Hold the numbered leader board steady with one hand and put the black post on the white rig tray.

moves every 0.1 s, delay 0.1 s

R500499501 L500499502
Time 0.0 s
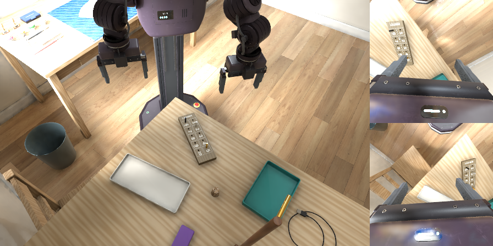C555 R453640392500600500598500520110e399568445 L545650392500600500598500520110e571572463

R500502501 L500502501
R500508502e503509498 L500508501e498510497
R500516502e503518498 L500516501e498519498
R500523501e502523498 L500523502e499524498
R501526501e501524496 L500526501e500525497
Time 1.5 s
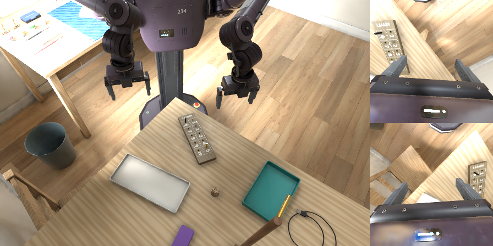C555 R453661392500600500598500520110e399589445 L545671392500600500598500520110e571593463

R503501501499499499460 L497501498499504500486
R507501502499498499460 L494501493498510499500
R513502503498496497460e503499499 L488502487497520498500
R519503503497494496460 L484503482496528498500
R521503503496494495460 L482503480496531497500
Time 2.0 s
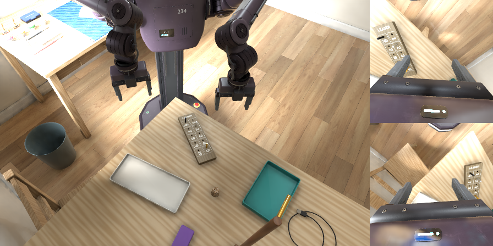C555 R459662393504600497596497526077e399588445 L540672386502600496600498492096e565593461

R521504503496494495460 L483504480496531496500
R521504503496493495460 L484504481496531496500
R521504503496493495472 L485504482496531496500e483507489
R522504503495493495500 L486504483496531495500e486510487
R522505503495492495500 L487504484497531494500e487512487
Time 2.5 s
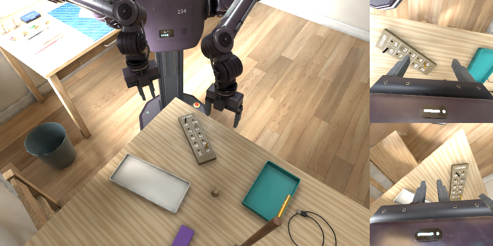C555 R469665394513599492592491537023e398590443 L532675376505599488581489442096e557594456

R521504503495492495500e498509492 L488504485497530494500e486510489
R520505503494492495500e498510491 L489505486497530493500e487509491
R521506502493492494500 L490505487497531492500e489509491
R521506502493492494500 L490504488497531492500e490510491
R519506502493491495500 L492505488498530492500e490509493
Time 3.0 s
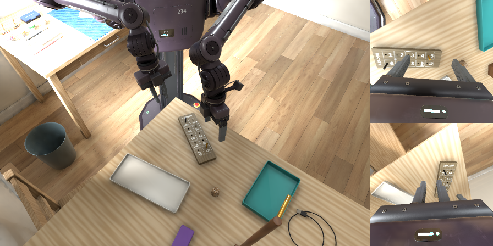C555 R482668395526595483583487554023e396595440 L525678366509597479527477407096e550599450

R518506502493491495500 L492505489498530491500e490509493
R517507502493492495500 L493506490498530491500e493509493
R515507501492492495500 L494506491498530490500e494508494
R514506501492492495500 L495505492498530489500e494508494
R513507501492492496500 L495506493499529489500e494508495
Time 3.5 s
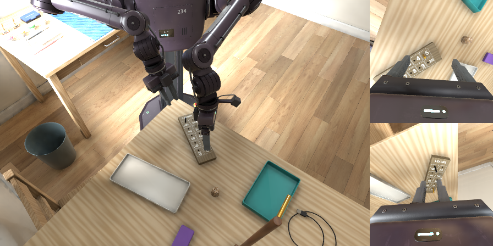C555 R490672395537590476573488567023e395597438 L521681360512595471473475407096e547602448

R511507501492492496500 L496506494499529489500e495507495
R510508501491492496500 L498506495499529488500e497505497
R509508500491492496500 L499506496499529487500e498506496
R507507500491492496500 L499506497500528487500e499506496
R506507500492493496500 L500506498500526488500e499504497
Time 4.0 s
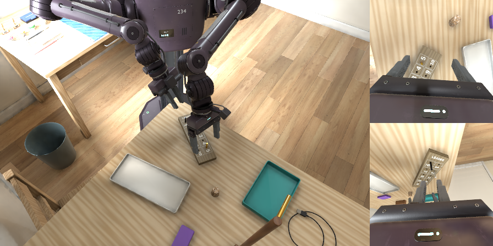C555 R495677394549581468560495580023e391602437 L519685356515591462420489441096e546604446

R505506500493495497500 L500505498500522489500e501505498
R503504501495497498500 L501503499500515492500e501506498
R502502501497498499500 L501501501500509496500
L501500502499504498500
hold
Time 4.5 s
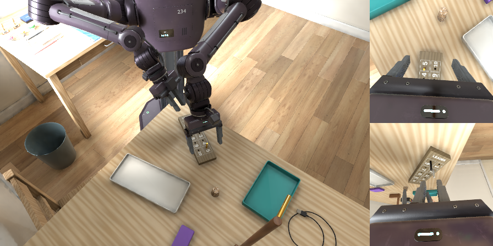C555 R497679394554577465555500583023e390605436 L519687356517589458407500463096e547605446

L501500501500500500500
hold
hold
L500499502
hold
R501498502 L501499503
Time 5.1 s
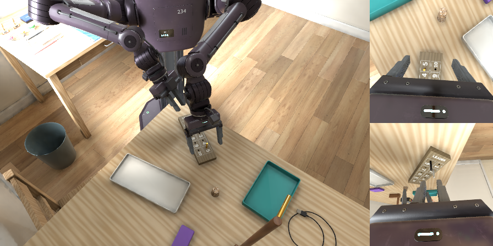C555 R497679394554577465555500583023e390605436 L519687355517589458407501463096e546605446

L501498504
R502499502
hold
hold
R501502501 L501505500
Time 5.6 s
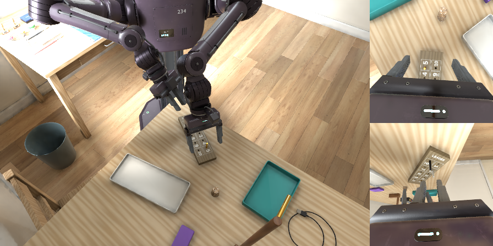C555 R497679394554577465555500583023e390605436 L519686356517589458407501463096e547605446

R502506501 L501512499
R503511499 L502519498
R504515498499499500500 L502522497500500501500
R504516498 L502523497e503521491
R504514498 L503522498499500500488
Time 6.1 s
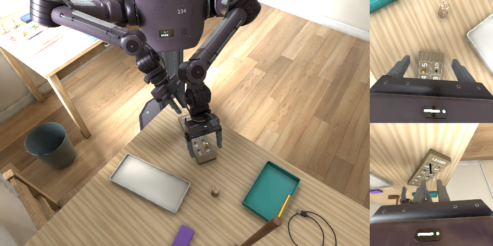C555 R498685393554577465555500584023e392607433 L519695354516589458407500463096e547611443

R503510499 L502516500
R502505501 L501509500
hold
hold
L501499502500500501474
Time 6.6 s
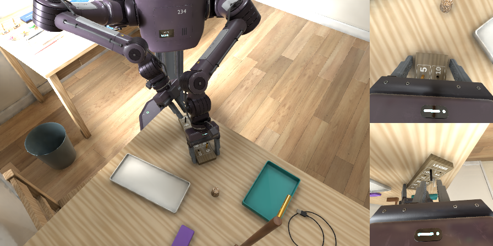C555 R499689393554576464555500584023e393608432 L520702353517589458407500463084e548615442

R501500501
hold
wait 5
L501500501
hold
hold
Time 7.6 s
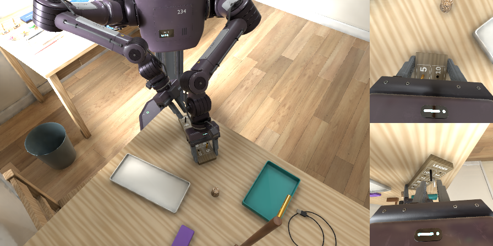C555 R499689393554576465555500584023e393608432 L520702354516589458407499463070e548615442

R501502501
R502505500
R503509499
R504511499
R504511499
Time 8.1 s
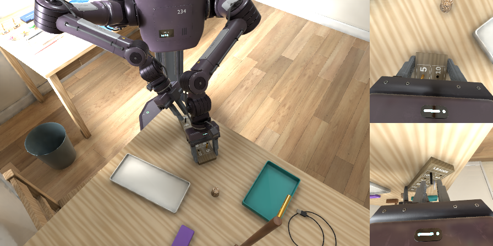C555 R500693392554576465555500584023e395609430 L520702354516589458407500463070e548615442

R504511499501500500492
R503508500
R502505501
hold
hold
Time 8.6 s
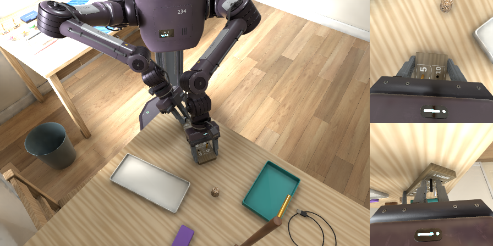C555 R501697391554577465555499584015e397611428 L520702353516589458407500463070e548615442

R500499501500500500484
hold
R501500501
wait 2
R501498501
R501496501
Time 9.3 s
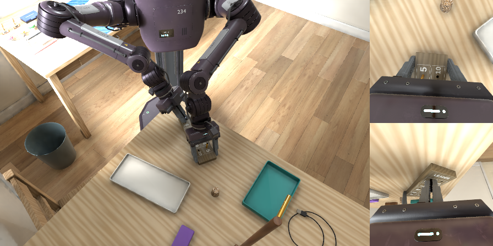C555 R501696391554577465555499584005e397611428 L520702353516589458407500463070e548615442

R501494501
R501493501
R501492501
R501490501 L501500501
R501488501
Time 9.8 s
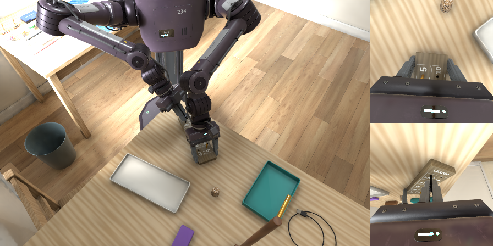C555 R501693391554577466555499584005e396609429 L520702353516589458407500463070e548615442

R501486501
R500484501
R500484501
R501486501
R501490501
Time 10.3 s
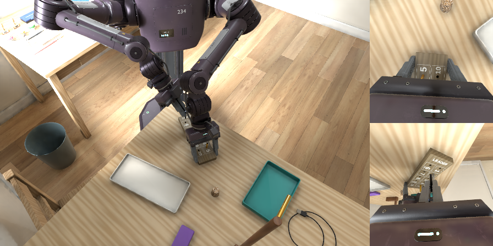C555 R501685391554577465555499584005e395606432 L520702353516589458407500463070e548615442

R501494501
hold
hold
hold
R498498501497498502500
R494497500493494505500
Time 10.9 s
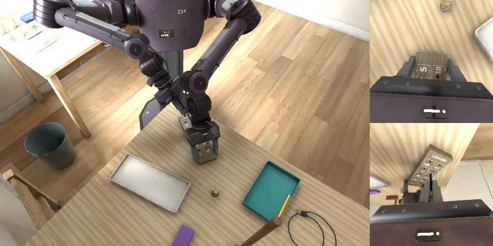C555 R501684391554577465555499584005e395605433 L520702353516589458407500463070e548615442

R488495496488488509500
R484494493484483513500e495495506
R481494489483482515500
R481495486482481516500
R481496483483481516500
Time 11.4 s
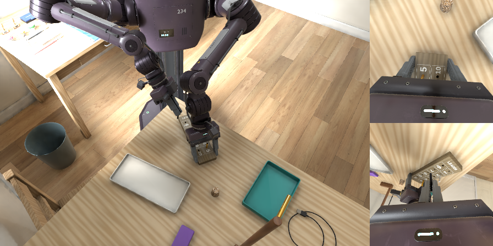C555 R493681387548577459526532591005e391601437 L520702353516589458407500463070e548615442

R482496480483481517500
R483497478484481517500e498501501
R483498477484481517500e497507498
R482499475484481518500e500503498
R483499473485481518500e503499497
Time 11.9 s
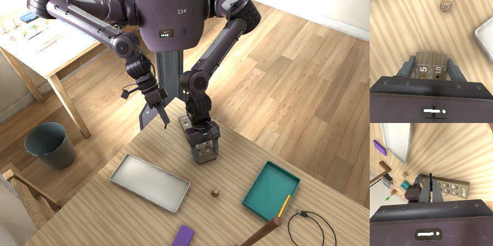C555 R482680374541577451479560577005e390601439 L520702353516589458407500463070e548615442

R485501473485481519500e502505494
R485503473485481519500e504506493
R485504472486481519500e508501494
R486504471487481520500e508502492
R487506472487481521500e508507489
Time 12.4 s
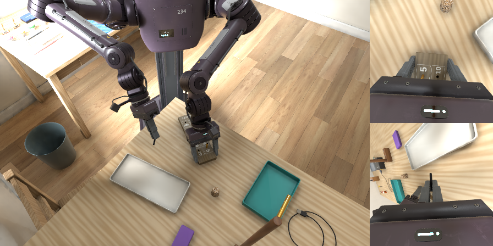C555 R474682358533575443434561543005e392602436 L520702353516589458407499463070e548615442

R488507472487481520500e509506489
R489508473488482521500e509508488
R490510474488482521500e511509487
R491512476489482522500e510512487
R492512478489482522500e511511487
